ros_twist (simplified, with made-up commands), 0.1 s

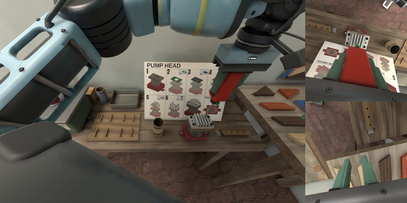R 567 -347 1007, 0 1 -100, 92 39 0, 22. L 508 -60 1083, 0 0 -100, -41 91 0, 42. Base. Head 24 47. Camera 192 32 1297, 62 28 -73, 41 -91 0

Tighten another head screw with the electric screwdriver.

right_twist: {linear: {x: 0.000, y: 0.000, z: 0.000}, angular: {x: 0.00, y: 0.00, z: 0.00}}
right_gripper: {position: 0.022}
left_twist: {linear: {x: -0.009, y: -0.089, z: -0.022}, angular: {x: -0.01, y: -0.05, z: -0.04}}
left_gripper: {position: 0.032}
cmd_vel: {linear: {x: 0.000, y: 0.000}, angular: {z: 0.00}}
head: {pan: 0.00, tilt: 0.00}
